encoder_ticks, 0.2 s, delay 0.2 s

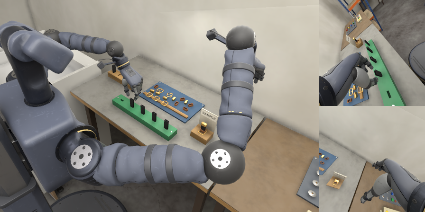R joints 118 54 -83 86 -95 90 -148, 580 -321 333, 0 0 -100, 100 0 0, 96, tips 15 -12 123, 21 106 124, 4 106 125, -13 107 122, -28 104 102. L joints 93 52 -89 116 105 -58 -20, 444 101 93, -1 2 -100, -16 99 2, 17, tips 15 -24 124, 15 -70 125, 7 -43 74, -10 -40 66, -22 -40 57. Torso joints 566. Base. Camera -74 -611 802, 53 54 -66, 73 -68 3
3392,2665,1105,3029,966,3067,360,96,15,-12,123,21,106,124,4,106,125,-13,107,122,-28,104,102,3105,2640,1035,3366,3241,1388,1819,17,15,-24,124,15,-70,125,7,-43,74,-10,-40,66,-22,-40,57,566,0,0,2048

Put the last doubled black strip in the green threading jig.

3391,2667,1105,3031,965,3066,361,96,15,-12,123,21,106,124,4,106,125,-13,107,122,-28,104,102,3133,2774,1040,3390,3155,1383,2002,17,15,-24,124,15,-69,125,7,-43,73,-10,-40,65,-21,-39,60,566,0,0,2048
